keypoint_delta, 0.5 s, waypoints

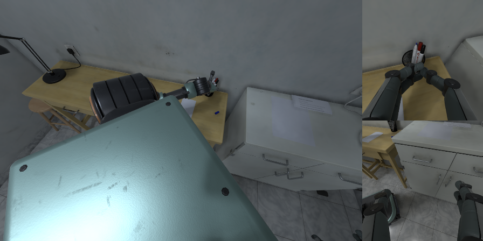R 549 594 -131, -3 61 79, 100 -4 6, 126, tips 0 -75 146, 12 74 147, -12 74 147. L 191 584 586, 42 63 65, 84 1 -55, 0, tips 0 4 144, 12 -6 146, -12 -6 145. Camera 741, 0 86 50, 100 0 0

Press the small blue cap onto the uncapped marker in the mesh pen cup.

R501500500 L536504484501552426451548473t500522501i500481501m500482501
